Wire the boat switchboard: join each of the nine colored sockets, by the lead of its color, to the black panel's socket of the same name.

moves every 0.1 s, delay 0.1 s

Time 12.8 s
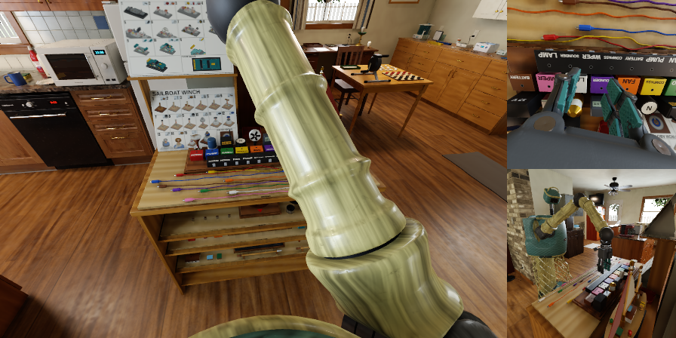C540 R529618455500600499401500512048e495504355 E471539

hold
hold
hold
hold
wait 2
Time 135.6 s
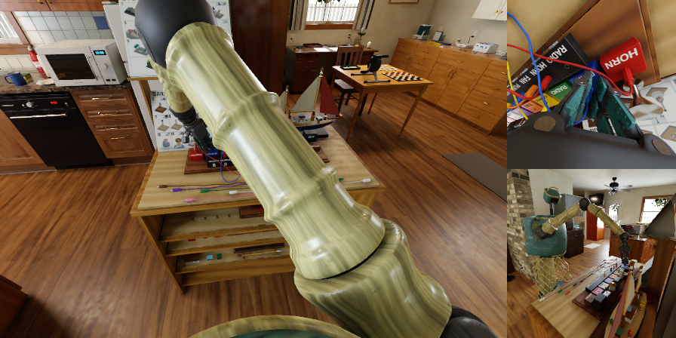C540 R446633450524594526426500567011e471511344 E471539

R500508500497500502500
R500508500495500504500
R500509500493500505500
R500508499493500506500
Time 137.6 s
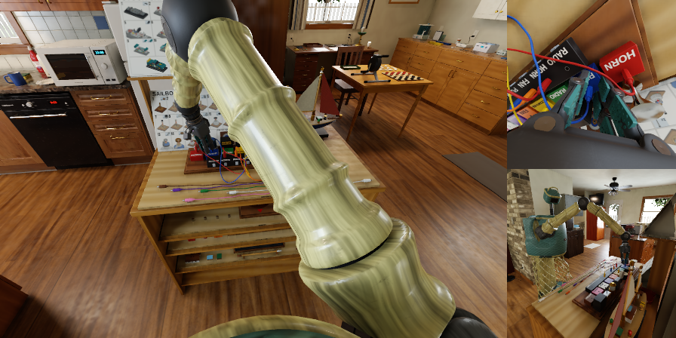C540 R446631449517597518426500567019e479507347 E471539

R492458490499500501500
R489463485496501506500
R487474480493503511500
R486486478491504514500
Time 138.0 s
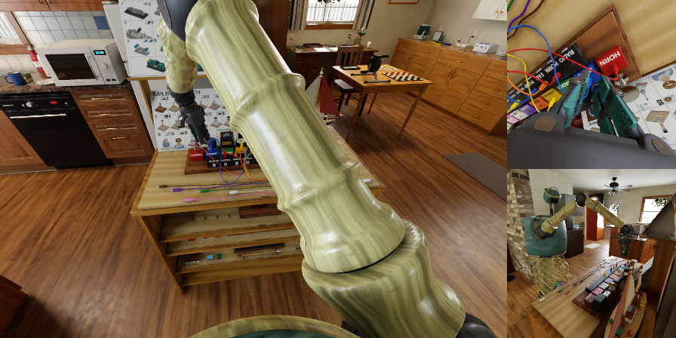C540 R441616444511598515427498568019e485498343 E471539

R486493477491504516505
R485498474490504516500
R483500472490503517511
R482502471489503517500e541496517
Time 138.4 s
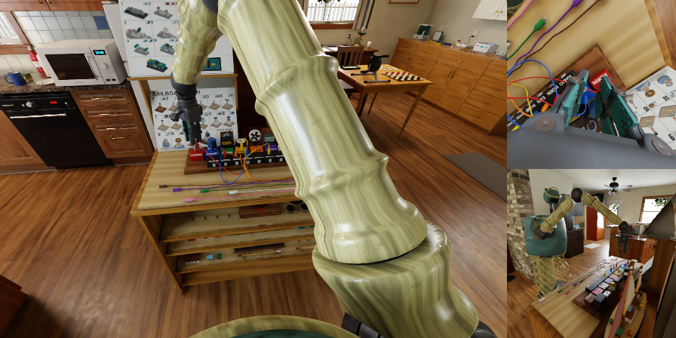C540 R435613434489599502432491573027e498492346 E471539

R482504470489504517507
R482506470490504517500
R481507468490504517506
R482508469489504517500
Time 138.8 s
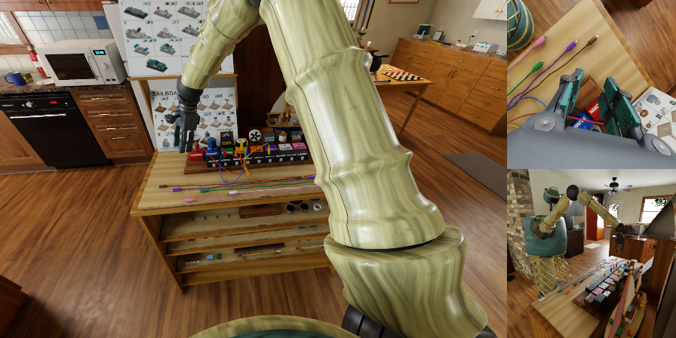C540 R427615421466593489439486578041e514492353 E471539

R482509470489503517503
R483510472490503517500
R484510473490504517500
R485510476490504517500
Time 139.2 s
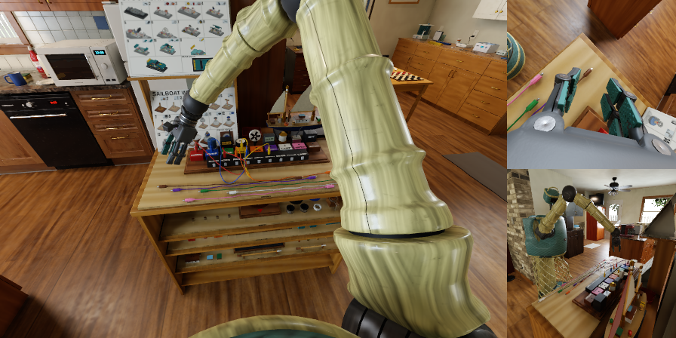C540 R420618409446582480446485582047e526498360 E471539

R486511478491503515500
R487513482494502510500
R489514485497501505500
R493509490
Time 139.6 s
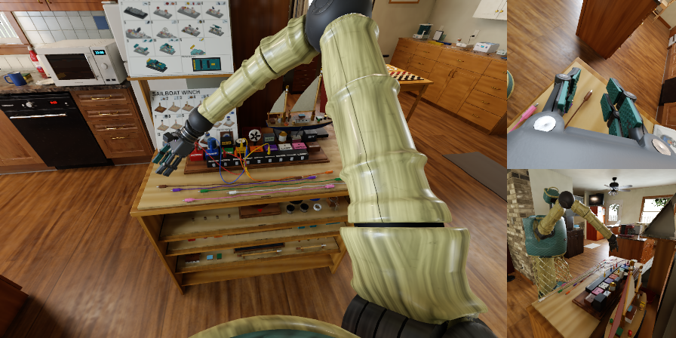C540 R413623399430567474453485587047e538512371 E471539

hold
hold
hold
hold
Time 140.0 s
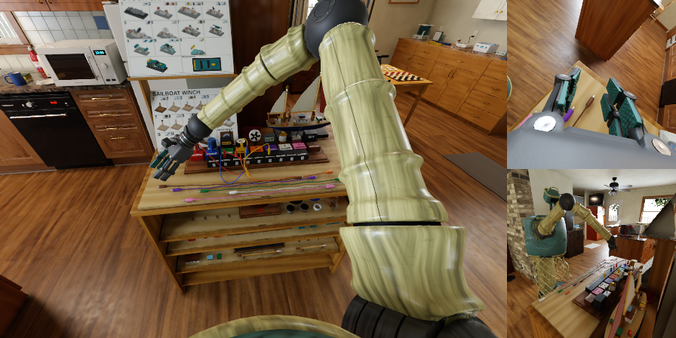C540 R412625398429566473453485587047e539513372 E471539

hold
hold
hold
R499504501498503503485
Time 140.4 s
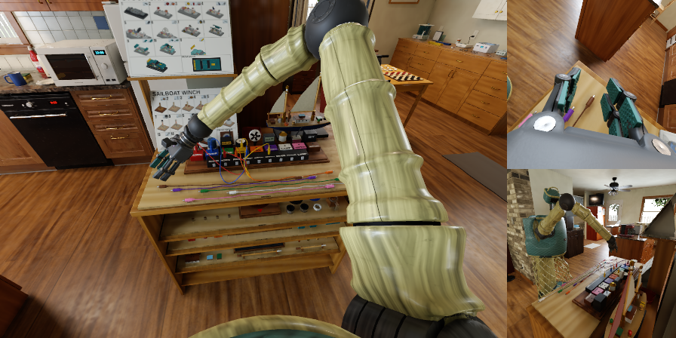C540 R412625398429566473453485587047e539513372 E471539

R498509503496505505470
R498515506494508507500
R497518508493511509500
R497521508492512510500
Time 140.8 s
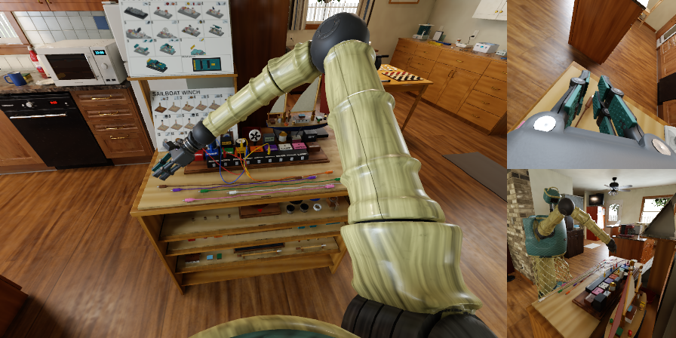C540 R411631400421556477465488593017e547525379 E471539

R497521508491513511500
R498521509491513511500
R499520509492511510500
R499517506494509508500
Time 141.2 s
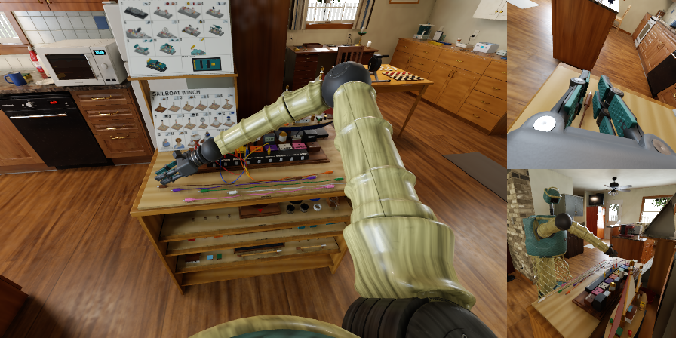C540 R410640403410542486483496598017e560551386 E471539

R498515504495507506500
R497514502497504504500
R498514501499502502500
R498509499
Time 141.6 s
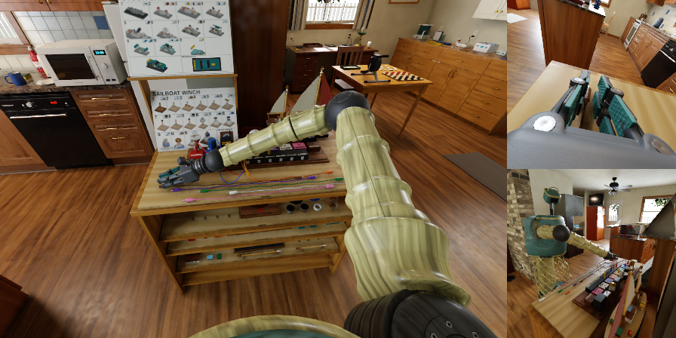C540 R409646405407536490489500599017e565565388 E471539

hold
hold
hold
R499502499500500500491
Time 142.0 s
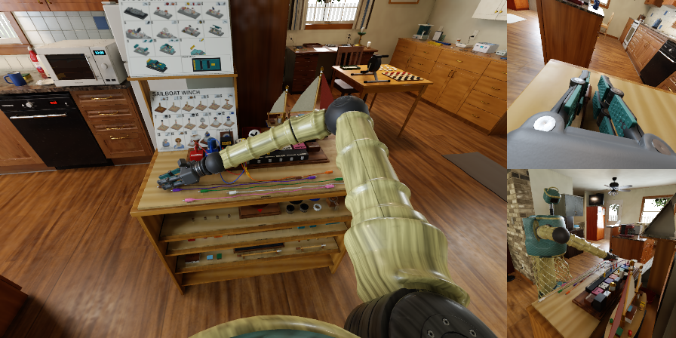C540 R409646405407535490490500599017e565567388 E471539

R499502499500500500491
R499502500500500499492
R500502500500500499494
R500502500500500500494
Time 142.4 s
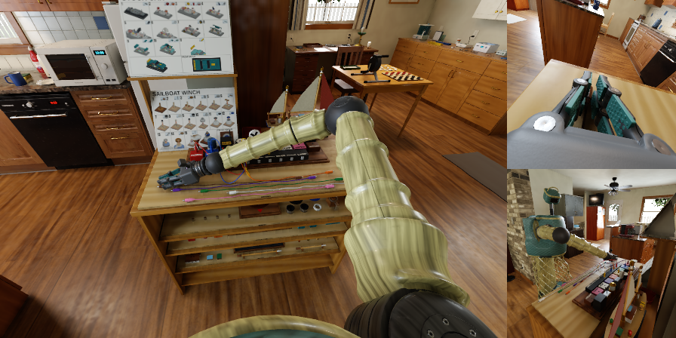C540 R409646405407535490490500599011e565566388 E471539

R500502500500500500494
hold
hold
R501493498499501497500
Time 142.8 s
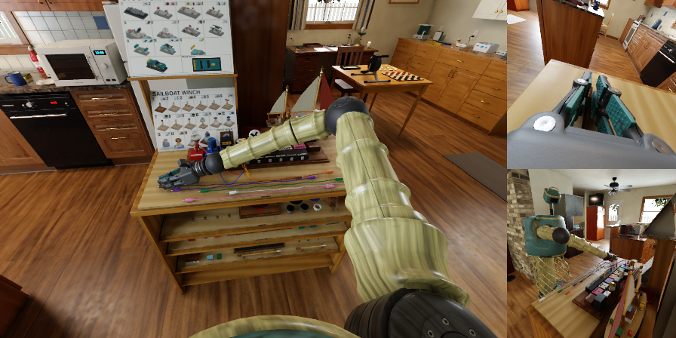C540 R409646405407535490490500599011e566567388 E471539

R504484495498502495500
R508479492498503491500e497457494
R512480491496504488500e493442490
R517482495495505486500e486430485
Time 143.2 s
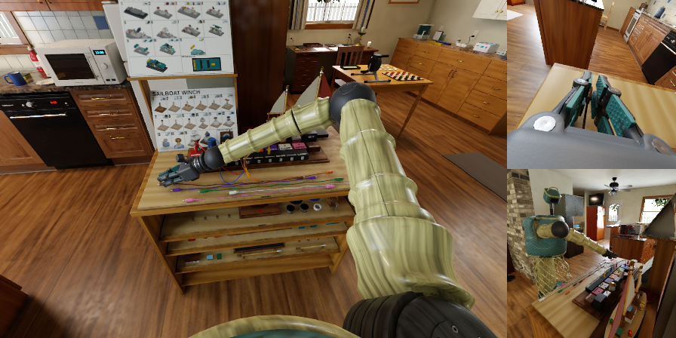C540 R411640402410543493494504600011e566557387 E471539

R521483499495506485500e481426480
R525483501496506484500e477422474
R528482503496506484500e473422468
R532481506495506483500e467420461
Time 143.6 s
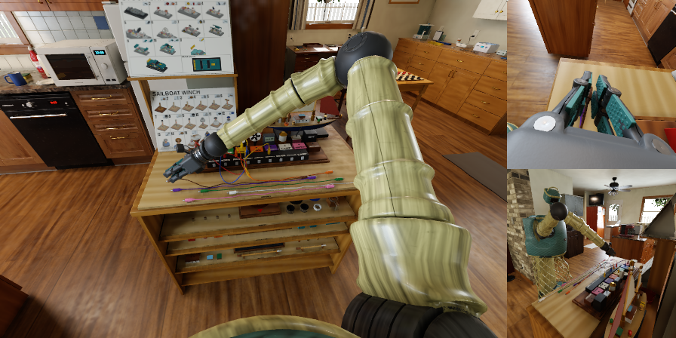C540 R423632403422562497506512599011e558521376 E471539

R537481508494507482500e460421454
R542480511494507482500e454425449
R545480513495507481500e451435448
R547479516495507481500e450446450
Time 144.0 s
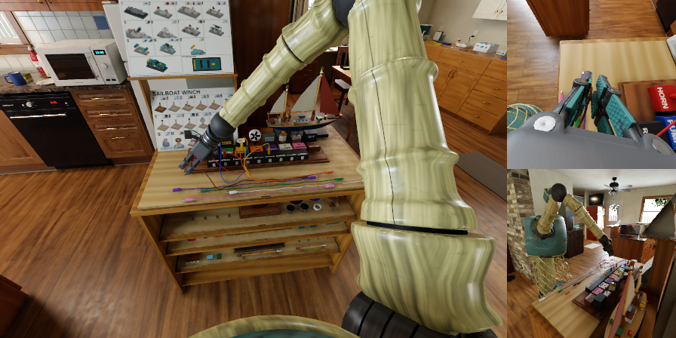C540 R441624407439579498519517597011e543492357 E471539

R548481518494508481500e450459454
R549481519494508481500
R549483521495507481500
R549484523495507481500
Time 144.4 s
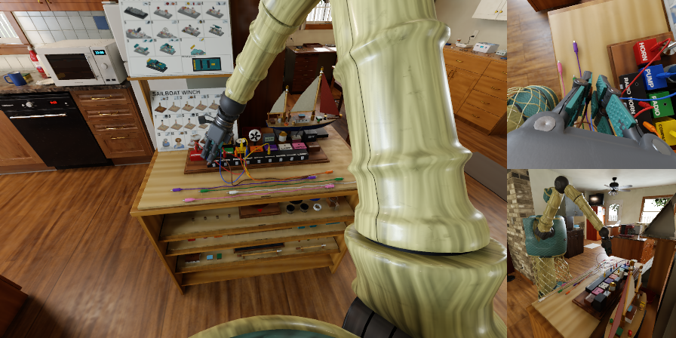C540 R462616415461592497534518592011e525478341 E471539

R547486524494507481500
R546488525494507481500
R543490526494507482500
R541491527494508482500e467516506
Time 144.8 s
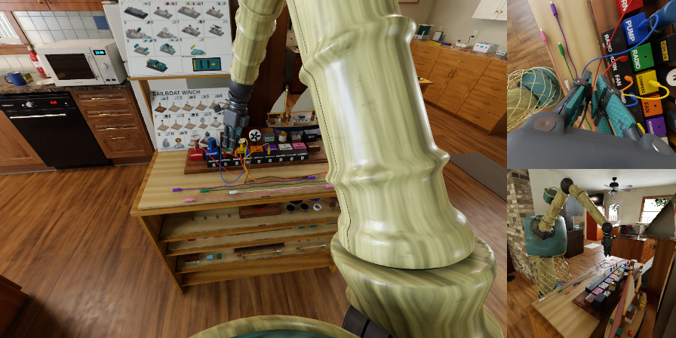C540 R481610425485598491548515586011e509480337 E471539

R537494527495508481500e469522511
R533497528495507481500e469527515
R528500529494507482500e469534520
R523503530494507482500e472538524
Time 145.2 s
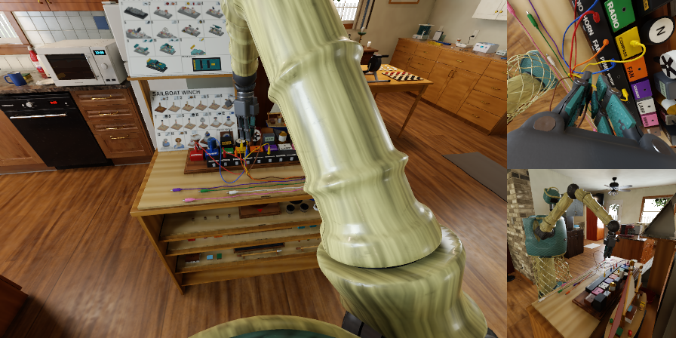C540 R496609437509598483561508579011e497491344 E471539

R517508531495506483500
R510511529496505487500
R505515520498503492500
R502516511500501496500
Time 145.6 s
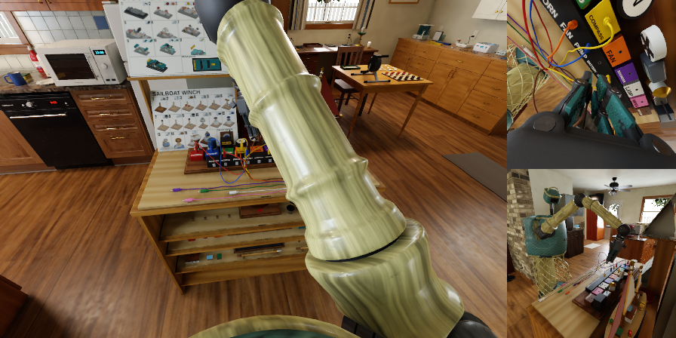C540 R501613449525594476567501574011e490507354 E471539

R501509503
R500502500
R500500499500500500500
hold
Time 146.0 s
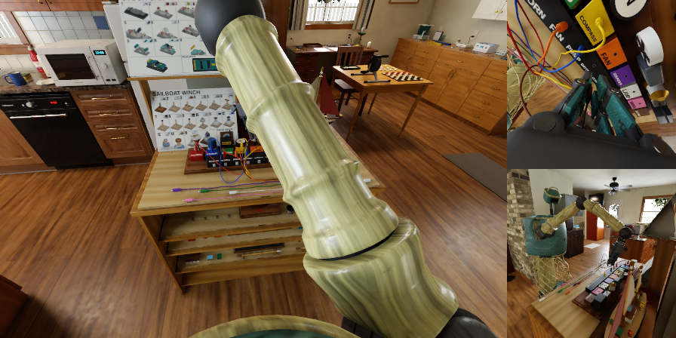C540 R501616450526594476567500574011e490509356 E471539

R500500500
hold
hold
hold
R499507501
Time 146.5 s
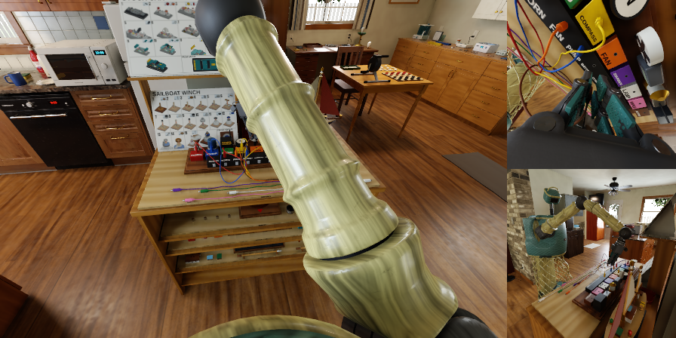C540 R501616450526593476567500574011e490509356 E471539

R498515502
R497522502501500501500
R497525502
R499523501
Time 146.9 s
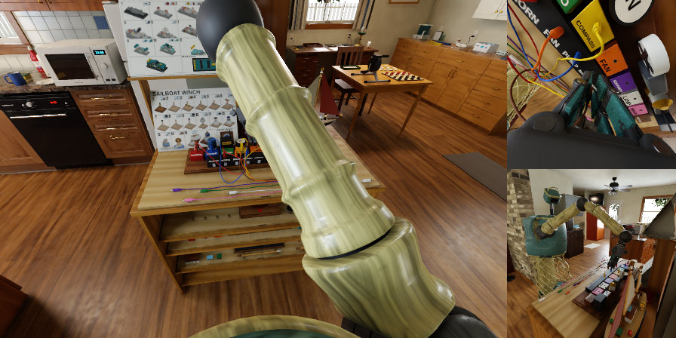C540 R500625451525594476567500574011e489513358 E471539

R499519500
R499514500
R500510499
R500507500
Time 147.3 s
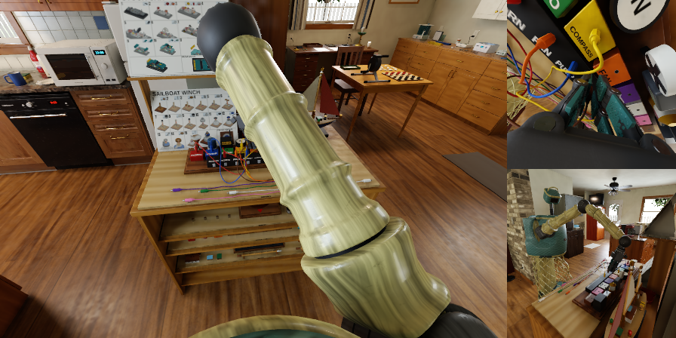C540 R500631451525594477567500574011e488517360 E471539

R500507500
hold
hold
hold
